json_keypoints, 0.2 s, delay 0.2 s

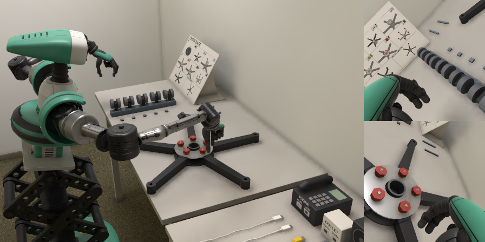R 574 -318 123, 1 -1 -100, 53 85 0, 38, tips 15 20 124, 23 73 125, 6 73 125, -10 41 66, -22 39 60. L 352 468 189, 0 0 -100, -97 25 0, 52, tips 15 -13 124, 24 -81 126, 6 -80 125, -10 -40 66, -21 -39 60. Base. Camera -10 -1567 954, 31 83 -46, 93 -37 -3
{"right": {"points": [572.7, -317.1, 243.4, 559.2, -342.4, 123.3, 589.7, -293.5, 123.4], "thumb": [15.3, 20.1, 124.4], "index": [23.4, 72.7, 125.5], "middle": [6.2, 72.6, 125.3], "ring": [-9.7, 40.5, 65.8], "little": [-21.5, 38.8, 59.6]}, "left": {"points": [351.4, 467.5, 308.5, 316.6, 476.9, 188.5, 386.6, 458.8, 188.5], "thumb": [15.1, -13.3, 124.3], "index": [23.6, -80.7, 125.7], "middle": [6.2, -80.3, 125.4], "ring": [-10.2, -40.4, 66.5], "little": [-21.2, -38.8, 59.8]}, "base": [0.0, 0.0, 0.000]}

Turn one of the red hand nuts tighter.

{"right": {"points": [526.3, -232.3, 234.0, 522.7, -261.3, 114.0, 531.3, -203.7, 113.9], "thumb": [15.0, 19.5, 124.4], "index": [23.4, 72.4, 125.5], "middle": [6.2, 73.6, 125.3], "ring": [-9.7, 40.6, 65.9], "little": [-20.9, 39.5, 58.7]}, "left": {"points": [351.4, 467.6, 308.5, 316.6, 477.0, 188.5, 386.7, 458.9, 188.5], "thumb": [14.7, -13.4, 124.3], "index": [23.7, -81.1, 125.7], "ring": [-10.3, -40.5, 66.4], "little": [-21.0, -39.3, 59.6]}, "base": [-0.1, 0.0, 0.000]}
